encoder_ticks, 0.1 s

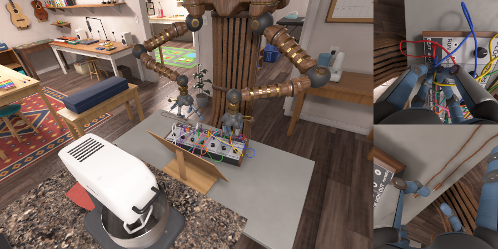R joints 48 74 -131 129 50 -71 -85, 397 -149 57, -1 0 -100, -100 3 1, 44, tips 0 -32 163, 146 0 158, 0 31 163, -146 0 157. L joints 70 66 -116 121 58 -84 -67, 477 270 83, -5 0 -100, 59 81 -3, 4, tips 0 9 177, 13 -1 178, -1 -15 179, -10 0 178. Torso joints 426. Base. Camera 1362 641 879, -62 -51 -59, -58 81 -9
2593,2894,561,3516,2622,1238,1084,44,0,-32,163,146,0,158,0,31,163,-146,0,157,2841,2795,725,3430,2704,1092,1289,4,0,9,177,13,-1,178,-1,-15,179,-10,0,178,426,0,0,2048

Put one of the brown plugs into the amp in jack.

2591,2892,556,3510,2619,1243,1078,42,0,-29,163,146,0,158,0,29,162,-146,0,157,2843,2794,723,3431,2701,1093,1291,0,0,-27,147,-38,0,128,0,37,129,38,0,130,426,0,0,2048
